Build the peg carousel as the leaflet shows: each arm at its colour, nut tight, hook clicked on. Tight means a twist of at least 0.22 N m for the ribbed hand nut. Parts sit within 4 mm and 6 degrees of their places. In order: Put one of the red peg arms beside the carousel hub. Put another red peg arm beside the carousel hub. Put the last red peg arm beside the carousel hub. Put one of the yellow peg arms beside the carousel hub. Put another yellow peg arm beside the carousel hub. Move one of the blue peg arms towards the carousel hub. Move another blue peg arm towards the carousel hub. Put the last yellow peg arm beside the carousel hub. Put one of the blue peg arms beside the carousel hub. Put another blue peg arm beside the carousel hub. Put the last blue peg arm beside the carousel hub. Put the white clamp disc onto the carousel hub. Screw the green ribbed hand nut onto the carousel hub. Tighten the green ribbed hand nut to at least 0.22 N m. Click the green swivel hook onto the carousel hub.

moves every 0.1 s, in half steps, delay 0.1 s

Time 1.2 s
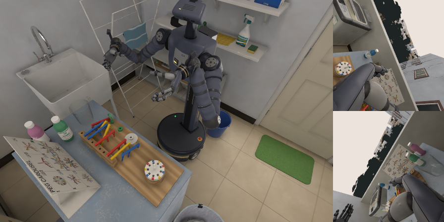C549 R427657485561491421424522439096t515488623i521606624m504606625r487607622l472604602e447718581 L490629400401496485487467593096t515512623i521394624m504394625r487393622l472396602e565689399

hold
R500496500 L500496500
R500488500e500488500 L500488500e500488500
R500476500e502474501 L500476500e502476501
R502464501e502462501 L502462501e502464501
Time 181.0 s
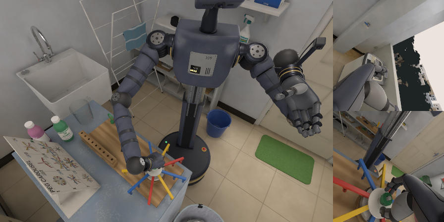C549 R491719348501600499561500579038t515520624i524573625m506573625r490541565l478539559e452654399 L587587326432496427432466565096t515512623i521394624m504394625r487393622l472396602e646646372

R500496500501454502500
hold
hold
hold
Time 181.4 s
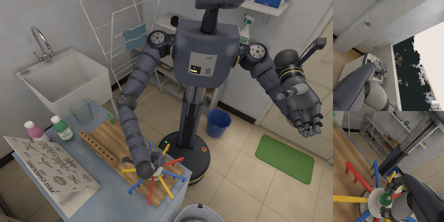C549 R491718348501600500534500594038t515520624i524573625m506573625r490541565l478539559e459652393 L587587326432496427432466565096t515512623i521394624m504394625r487393622l472396602e646646372

R500498500t500505500i500495500m500496500
R502496501499504502500
R502496501499506502500t500505500i500495500m500496500
R499498502500504500500t500505500i499495500m500496500
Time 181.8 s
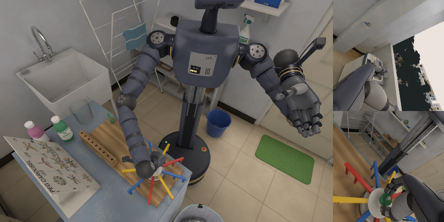C549 R491718348500600500536500593031t515524625i524569625m506570625r490541565l478539559e459652393 L587587326432496427432466565096t515512623i521394624m504394625r487393622l472396602e646646372

R499498502500504500500t500500499i499500500m500496500
R500500500500508500500t500507498i499497499m500498499
R500502500500522500500t502522494i499490497m500492497r500500498l500500498
R498502499500542500500t504534488i498483495m499486494r500500497l501500497
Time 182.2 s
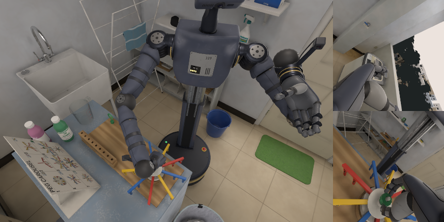C549 R491718348500600500541500591029t515525624i524568625m506568625r490541565l478539559e458652394 L587587326432496427432467565096t515512623i521394624m504394625r487393622l472396602e646646372

R500504500500568500500t505537485i498481494m499483493e458512536
R499506502500590500500t504533487i498483494r500500497l501501497
R499506502498600499500t504534486i497482494r500500497
R500508500498604499500t505535485i497482494m499482493l500500498
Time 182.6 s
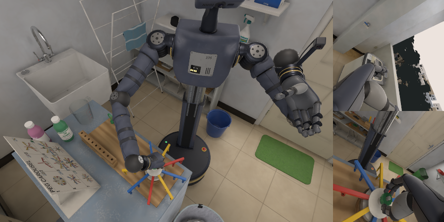C549 R491718348499600500582501557025t514527624i525567625m506568625r490541562l479540555e450655401 L587586327432496427432467565096t515512623i521394624m504394625r487393622l472396602e646646372

R500508500498604499500i497482494r500500497l500500498e436516579
R499508498500602500500l500501498
R499508498500602500500
R499508498498600499500r500501498l500501498
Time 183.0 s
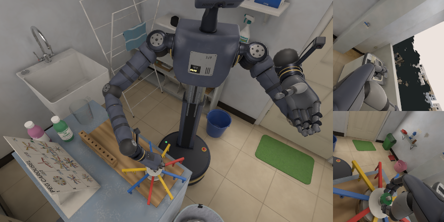C549 R491718348499600501597501475025t515527624i525567625m506568625r490541558l479541553e434658421 L587586327432496427432467565096t515512623i521394624m504394625r487393622l472396602e646646372

R498508499498592499500e474512561
R498508499498586499500e488518549
R499508498500584500500r499501499l500501499e499526539
R498508499500584500500
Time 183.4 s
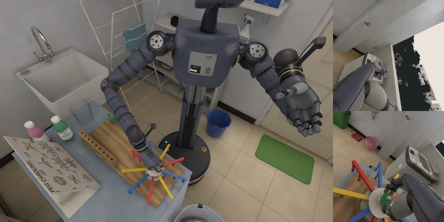C549 R491718349500600500568500426025t515527624i524567625m506568625r490541557l478541551e431660430 L587586327432496427432467565096t515512623i521394624m504394625r487393622l472396602e646646372

R498510499499586502500
R498510499499594502500
R498510499499600502500
R496510499499604502500
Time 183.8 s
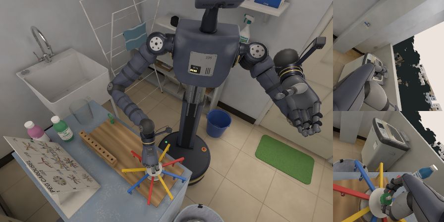C549 R492718349501600500508500400025t515527624i524567625m506568625r490542556l478542551e436670435 L587586327432496427432467565096t515512623i521394624m504394625r487393622l472396602e646646372

R496510499501604502500
R496510499501604502500
R496510499501604502500e601540460
R496508499503604503500e601528452
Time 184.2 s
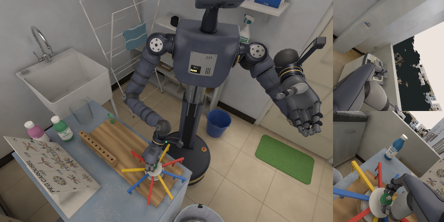C549 R491719348501600499437500422025t515527624i524566625m506568625r490542556l478542551e454683432 L588586327432496427432466565096t515512623i521394624m504394625r487393622l472396602e646646372

R496508501503598503500e597518453
R498508501501562502500
R499508502501524502500
hold
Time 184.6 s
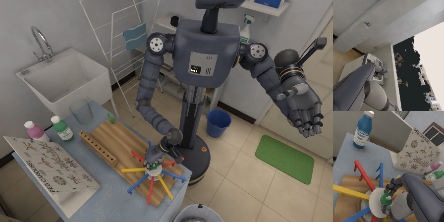C549 R491719348500600499406500467025t514527624i524566625m506567625r490542556l478542551e472687424 L588587326432496427432466565096t515512623i521394624m504394625r487393622l472396602e646646372

hold
R498504501502498501500t504528490i498487496m500487495r500501500
R498500501502494501500t501510498i499495499m500495499
R498500501502482501500t500499500i500501500m500501500r500499500
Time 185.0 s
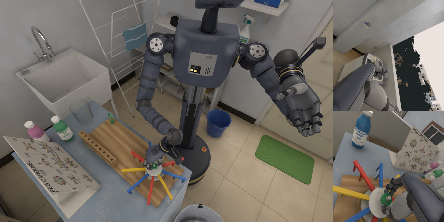C549 R491718348500600499406500467026t515526624i524566625m506567625r490542556l478542551e473687423 L587587327432496427432466565096t515512623i521394624m504394625r487393622l472396602e646646372

R499500502502466501500t499498500i500502500m500502500r500499500
R499502502502436501500t499498500i500503500m500504500
R498502501500408500500t499497500i500504500m500504500e407478540
R498500501500396500500t500495500i500505500m500504500r500500503l500498504
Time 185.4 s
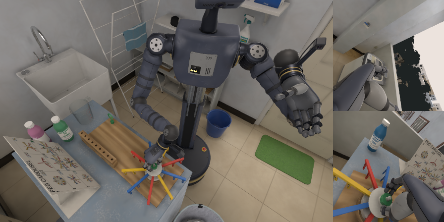C549 R491719348500600500423500436032t515523624i524569625m506571625r490542556l478542551e466686427 L587587326432496427432466565096t515512623i521394624m504394625r487393622l472396602e646646372

R499498502500392500500t500497500i500503500m500502500r500499503l500499503
R502498501501392498500i499501500r500499507l501498505e402440530
R502500501501394498500l501499503
R500500500501394498500t500501500l500500503
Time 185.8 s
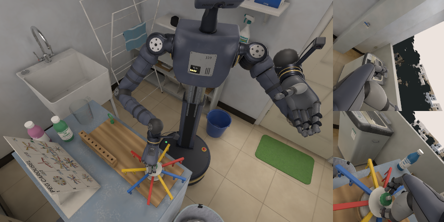C549 R491719348499600501491501400039t515519624i524573625m506573625r490540562l478540555e444677434 L587586327432496427432467565096t515512623i521394624m504394625r487393622l472396602e646646372

R500500500501394498500r500500502l500500503e432418483
R501496498499402496500r500500502l500500502e441404460
R497496497499412496500r500500502e457404448
R495498496501420498500l501500501e479420444
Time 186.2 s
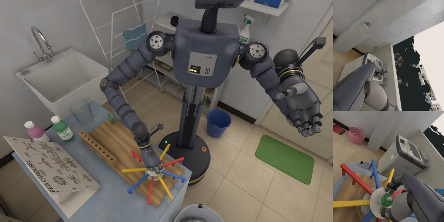C549 R492719349499600501561501421038t515520624i523573625m506573625r490540565l478540558e430660431 L587586327432496427432467565096t515512623i521394624m504394625r487393622l472396602e646646372

R494498498500422500500
R498498499501420498500 L500500500
R502498499501412498500 L501500502
R502498499501402498500
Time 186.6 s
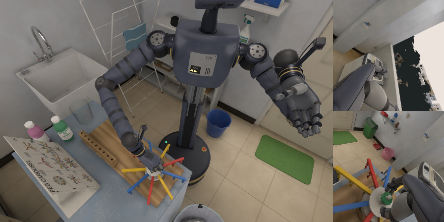C549 R491719349499600500595501468038t515520624i523573625m506573625r490540566l479540559e429650421 L587587326432496427432467565096t515512623i521394624m504394625r487393622l472396602e646646372

R502498499501396498500e557498425
R502500499500394500500
R501498498499392502500 L501500498
R500500500501392502500
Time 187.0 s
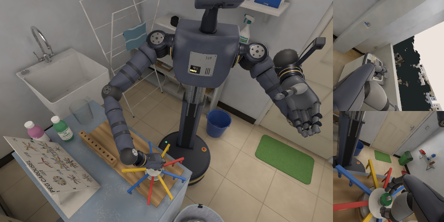C549 R491719348501600499590500543038t515520624i523573625m506573625r490540566l479540559e440650407 L587587326432496427432466565096t515512623i521394624m504394625r487393622l472396602e646646372

R500498500501392502500e580482431
R500500500501394502500
R498498499501424502500
hold
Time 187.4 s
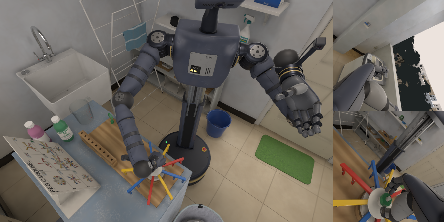C549 R492719348501600500536500593038t515520624i523573625m506573625r490540566l479540559e456648393 L587587326432496427432466565096t515512623i521394624m504394625r487393622l472396602e646646372

R498500499499492502500
R498500499499498502500
Rt500502500i500499500m500499500
R500500500499502502500t500505500i500496500m500495500
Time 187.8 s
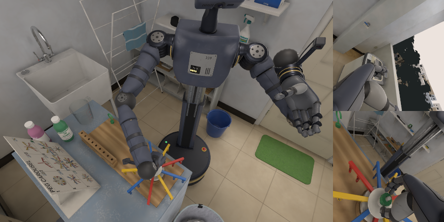C549 R491718348500600500529500596038t515520624i523573625m506573625r490540566l479540559e459647391 L587586327432496427432467565096t515512623i521394624m504394625r487393622l472396602e646646372

R500500500499504502500
R499498502500504500500t500505500i500496500m500495500
R499498502500504500500t500504500i500496500m500498500
R498500501500506500500t501500500i500496500m500501500
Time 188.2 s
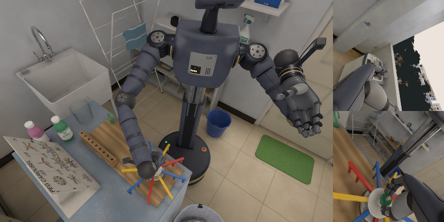C549 R491718348500600500531500595030t515524625i524569625m506569625r490540566l479540559e459647391 L587587326432496427432466565096t515512623i521394624m504394625r487393622l472396602e646646372

R498500499500506500500t501504499i500499500m500498499
R500502500500518500500t502519495i499493498m500491497r500500498l500500499
R500502500500534500500t503532489i498487496m500484494r500500497l500500497
R500504500500560500500t505537484i498482494m499481492e461504528
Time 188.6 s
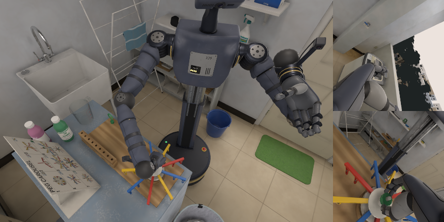C549 R491718348499600500541500591026t515526624i524567625m506568625r490541565l479540559e458648392 L587587326432496427432466565096t515512623i521394624m504394625r487393622l472396602e646646372

R500506500498586499500r500500497l501500498
R498506501498600499500i497482494m499481492r500500497l501501498
R498508501500604500500l501501498
R498508499500604500500r500500497l500500498e428510575
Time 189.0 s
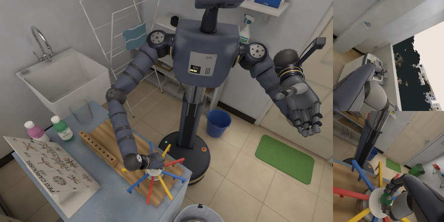C549 R491719348499600500591501541025t515528624i524567625m505568625r490540561l479540555e443651404 L587586327432496427432467565096t515512623i521394624m504394625r487393622l472396602e646646372

R498508499498604499500i497481494l500500498e430500576
R498508499498600499500
R498508499498594499500t503535485r500501497l500501498
R498508499499588502500
